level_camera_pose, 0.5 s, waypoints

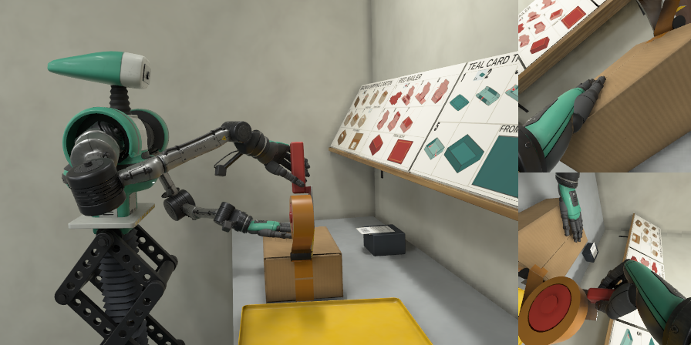R 92 184 1090, 74 66 -12, 15 2 99, 18, tips 12 24 125, 21 54 125, 4 59 125, -12 56 122, -29 58 109. L 51 438 1292, 46 89 -9, -88 46 12, 30, tips 57 -103 74, 26 -144 97, 4 -154 101, -18 -145 97, -40 -123 85. Base. Camera 503, -1 14 99, 100 6 0
R523546523574566488515502599018t500500500i500500500m500500500r500500500l500500500 L513609573546589491412546512030t500500500i500500500m500500500r500500500l500500500 B500500500

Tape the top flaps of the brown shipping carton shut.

R524551546574554459515545588002t515539485i499494497m500498499r500499499l497496499 L512614572542590494411543514028t502501501i501503502m500503504r504506507l502502502
